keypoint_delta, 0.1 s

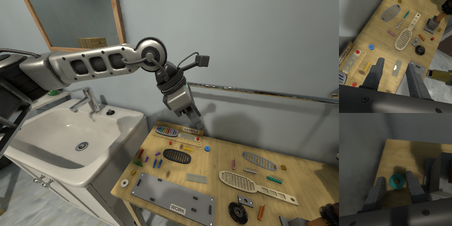R 747 466 230, 67 74 4, 7 0 -100, 38. L 83 212 269, 57 82 -1, -3 0 -100, 41. Base. Camera 1246, 0 58 82, 100 0 0

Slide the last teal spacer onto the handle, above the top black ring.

R501503500501500501501501501 B500500500
